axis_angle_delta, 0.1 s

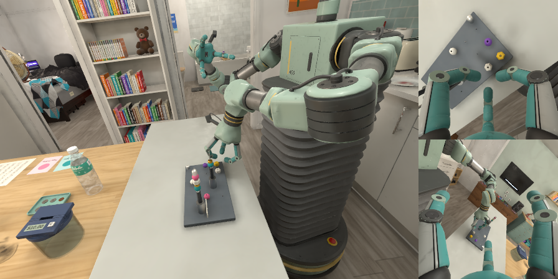R 397 -148 377, -10 99 -7, 98 11 13, 142, tips 0 -82 147, 71 41 147, -71 41 147. L 476 118 82, 29 -15 -95, -41 -91 2, 30, tips 0 23 132, 20 -11 133, -20 -12 132. Base. Camera 611 660 492, -16 -85 -51, -96 25 -11

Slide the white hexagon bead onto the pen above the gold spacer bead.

right position: 0.0 0.0 0.0; rotation: -0.59 -0.81 0.02 0.1
left position: 0.4 -0.1 -1.4; rotation: 0.31 -0.25 -0.92 20.7; thumb: 0.0 0.0 0.0; index: 0.0 0.0 0.0; middle: 0.0 0.0 0.0
base: 0.0 0.0 0.0
